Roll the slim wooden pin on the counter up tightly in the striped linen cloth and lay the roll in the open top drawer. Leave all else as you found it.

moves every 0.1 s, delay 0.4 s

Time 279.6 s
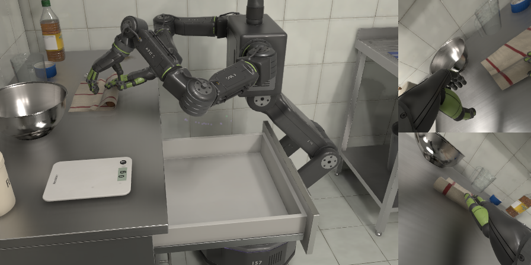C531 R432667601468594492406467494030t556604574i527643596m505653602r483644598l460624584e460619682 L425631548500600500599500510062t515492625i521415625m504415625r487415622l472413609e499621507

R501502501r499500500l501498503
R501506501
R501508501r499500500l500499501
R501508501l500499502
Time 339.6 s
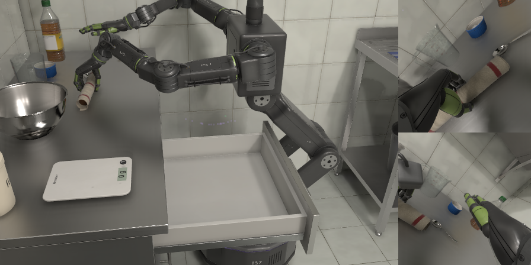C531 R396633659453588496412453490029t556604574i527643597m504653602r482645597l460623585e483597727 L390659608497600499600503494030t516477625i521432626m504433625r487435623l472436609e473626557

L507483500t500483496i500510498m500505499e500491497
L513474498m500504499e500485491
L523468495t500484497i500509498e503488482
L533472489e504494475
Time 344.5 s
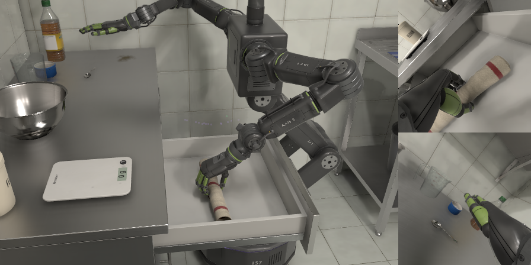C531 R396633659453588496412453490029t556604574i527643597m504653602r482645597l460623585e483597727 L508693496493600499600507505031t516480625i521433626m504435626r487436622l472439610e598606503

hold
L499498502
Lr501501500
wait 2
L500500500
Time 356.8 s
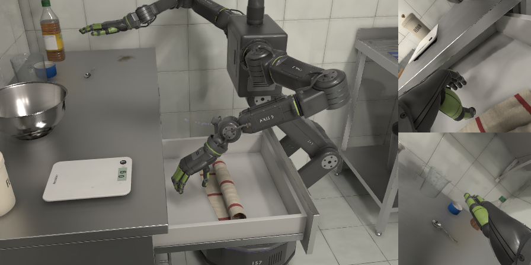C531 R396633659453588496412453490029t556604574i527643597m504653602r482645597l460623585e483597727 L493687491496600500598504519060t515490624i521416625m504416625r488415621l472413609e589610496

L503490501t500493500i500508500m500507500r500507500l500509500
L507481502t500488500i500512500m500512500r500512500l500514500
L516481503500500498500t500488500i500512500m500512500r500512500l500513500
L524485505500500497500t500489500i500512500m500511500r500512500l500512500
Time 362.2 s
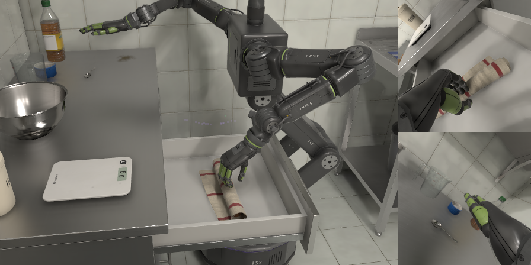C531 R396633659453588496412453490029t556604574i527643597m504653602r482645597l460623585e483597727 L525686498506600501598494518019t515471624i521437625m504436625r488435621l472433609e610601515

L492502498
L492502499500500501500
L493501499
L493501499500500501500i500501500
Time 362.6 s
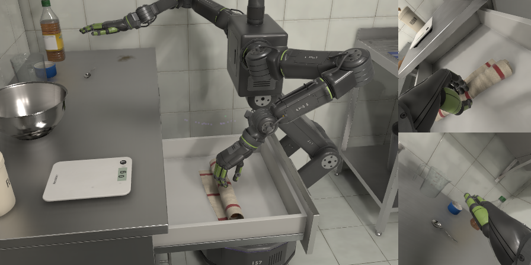C531 R396633659453588496412453490029t556604574i527643597m504653602r482645597l460623585e483597727 L522686497504600501598496518020t515471624i521436625m504435625r488435621l472433609e608602513

L493501499i500502500m500500501
L493501499499499501500m500501500
L494500499
L495500500500500501500m500502499
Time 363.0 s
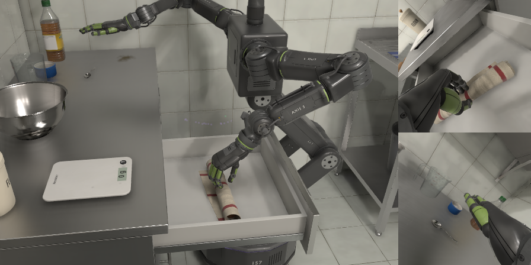C531 R396633659453588496412453490029t556604574i527643597m504653602r482645597l460623585e483597727 L518686497502600501598498518022t515471624i521434626m504434626r488435621l472433609e607603511

L496500500
hold
hold
hold
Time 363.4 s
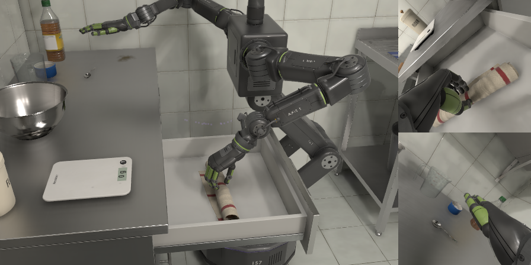C531 R396633659453588496412453490029t556604574i527643597m504653602r482645597l460623585e483597727 L515687496501600500598499518021t515471624i521436626m504434626r488435621l472433609e605605509

L499500500
L498500500t499500500
L496499500
L494499500
L494499499
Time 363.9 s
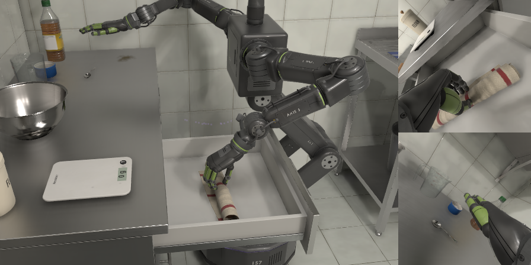C531 R396633659453588496412453490029t556604574i527643597m504653602r482645597l460623585e483597727 L514687496500600500598500518020t515471624i521436626m504436625r488435621l472433609e604605508

L494500499
L493500499t500499500
L493499499
L493499499499501501500
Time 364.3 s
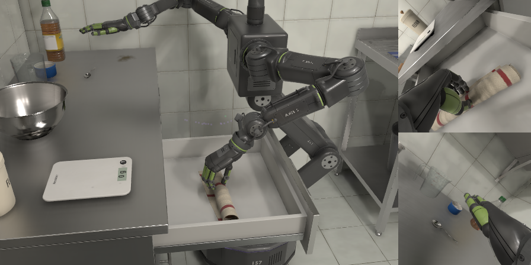C531 R396633659453588496412453490029t556604574i527643597m504653602r482645597l460623585e483597727 L513687496500600500598500518020t515471625i521436626m504436625r488435621l472433609e603606507

L493500499
L493500499500500500500
L493500499t501498500
L494501499
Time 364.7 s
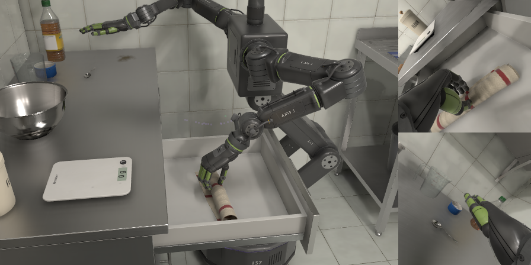C531 R396633659453588496412453490029t556604574i527643597m504653602r482645597l460623585e483597727 L510687495501600500598499518021t514471625i521436626m504436625r488435621l472433609e601607505

L495501500
L496501500
hold
Lt502499499
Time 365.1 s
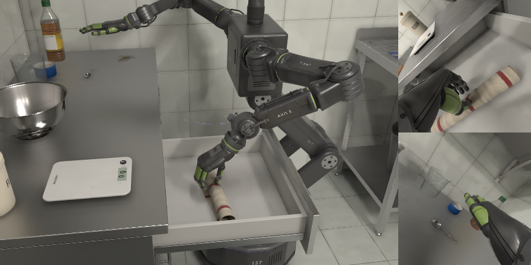C531 R396633659453588496412453490029t556604574i527643597m504653602r482645597l460623585e483597727 L507686495500600500598500517020t514471625i521436626m504436625r488435621l472433609e599607504

hold
hold
hold
L499501501t502500501
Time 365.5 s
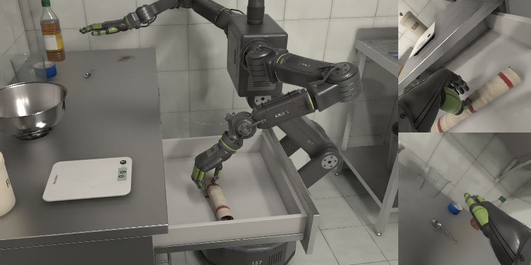C531 R396633659453588496412453490029t556604574i527643597m504653602r482645597l460623585e483597727 L505686494500600500598500517020t514470625i521436626m504436625r488435621l472433609e598608503

L497501500
L496500500t503500501
L495501500
L495501499
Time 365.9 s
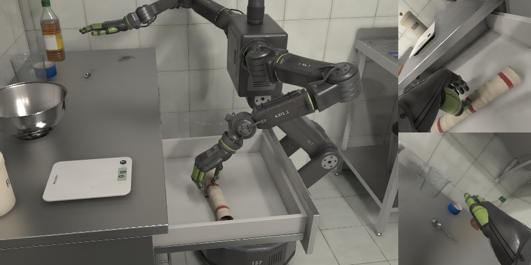C531 R396633659453588496412453490029t556604574i527643597m504653602r482645597l460623585e483597727 L505686494500600500598500517019t514470623i521436626m504436625r488435621l472433609e598608503

L495500499
L494501500
L494501500
L494500500t502501500
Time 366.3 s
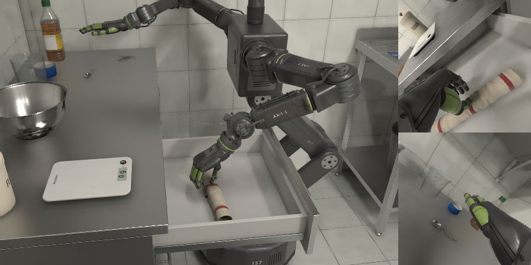C531 R396633659453588496412453490029t556604574i527643597m504653602r482645597l460623585e483597727 L504686494500600500598500517020t515470624i521436626m504436625r488435621l472433609e597608502

L494501500
L494501499
L494500499t501501500
L495500500t500501500
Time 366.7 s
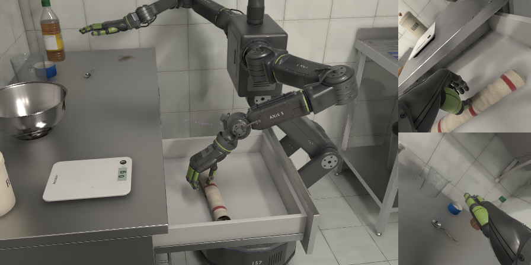C531 R396633659453588496412453490029t556604574i527643597m504653602r482645597l460623585e483597727 L501686493500600500598500517019t516470624i521436626m504436625r488435621l472433609e595609500

L495501500
L495501500
L496500500
Lt499501501
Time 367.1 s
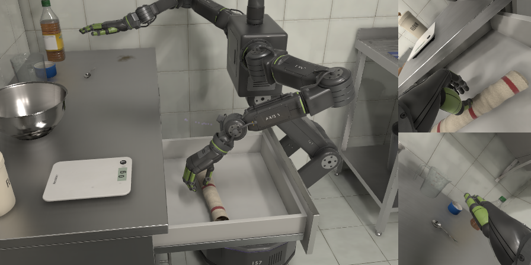C531 R396633659453588496412453490029t556604574i527643597m504653602r482645597l460623585e483597727 L498686493500600500598500517020t517471624i521436626m504436625r488435621l472433609e592610498

L499499500
Lt499500500
hold
hold
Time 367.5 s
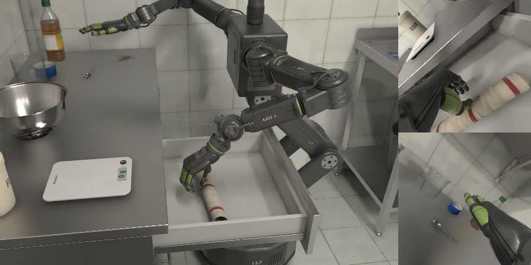C531 R396633659453588496412453490029t556604574i527643597m504653602r482645597l460623585e483597727 L497687492500600500598500517020t516471624i521436626m504436625r488435621l472433609e590610497

hold
hold
hold
hold
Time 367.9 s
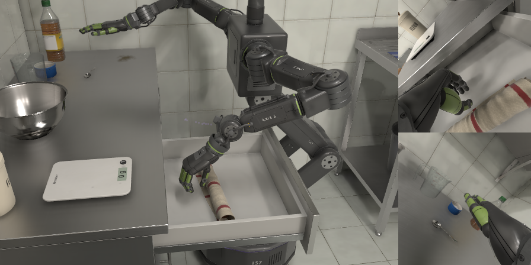C531 R396633659453588496412453490029t556604574i527643597m504653602r482645597l460623585e483597727 L496687492500600500598500517020t515471625i521436626m504436625r488435621l472433609e590610497

hold
hold
L507491502
L516484504
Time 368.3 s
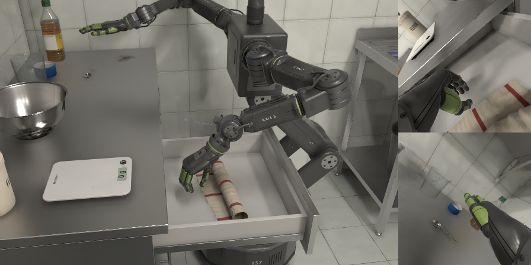C531 R396633659453588496412453490029t556604574i527643597m504653602r482645597l460623585e483597727 L496687492500600500598500517020t515471624i521436626m504436625r488435621l472433609e590610497

L525484506500499498500
L532489506501499496500e525490519
L535495506501499496500
L537498506501498495500
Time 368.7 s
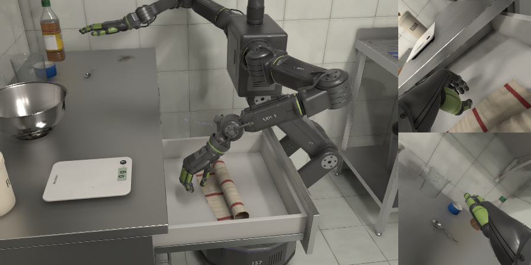C531 R396633659453588496412453490029t556604574i527643597m504653602r482645597l460623585e483597727 L498685493500600500598500517020t515471624i521436626m504436625r488435621l472433609e594609500

L537499506501498495500
L536500505501499495500e520489523
L536500506501499494500e520491524
L535500505502499495500
